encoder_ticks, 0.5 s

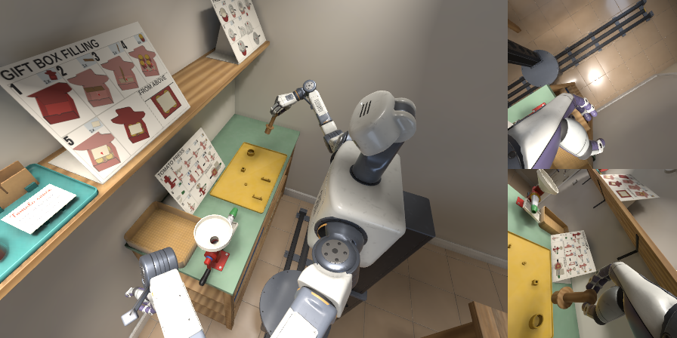R joints 7 53 44 77 90 -94 -83, 454 -611 1173, 47 1 -88, 55 78 31, 22, tips 15 27 124, 24 65 125, 6 64 125, -10 42 56, -22 41 51. L joints 71 75 -74 111 69 -84 -137, 530 431 1139, 78 18 -60, 62 -3 79, 43, tips 16 -18 125, 24 -75 125, 6 -75 125, -10 -40 66, -21 -39 59. Torso joints 867. Base. Camera 196 510 1891, 21 -67 -72, -93 -36 6
2126,2649,2546,2929,3074,978,1103,22,15,27,124,24,65,125,6,64,125,-10,42,56,-22,41,51,2860,2901,1209,3315,2829,1095,484,43,16,-18,125,24,-75,125,6,-75,125,-10,-40,66,-21,-39,59,867,0,0,2048

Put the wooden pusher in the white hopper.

2181,2627,2517,3083,3204,918,1220,7,16,43,120,23,59,123,6,55,122,-10,41,57,-21,41,51,2860,2901,1208,3314,2829,1095,484,43,15,-18,125,24,-75,125,6,-76,125,-10,-40,66,-21,-39,59,867,0,0,2048
